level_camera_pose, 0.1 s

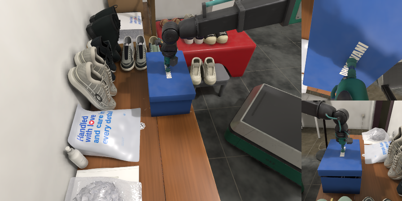R 49 522 630, -4 100 2, 70 1 71, 0. Camera 1101, -5 76 65, 100 6 0
R512631408496600502570501571000

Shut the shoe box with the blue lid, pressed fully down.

R512632408495600502570502571000
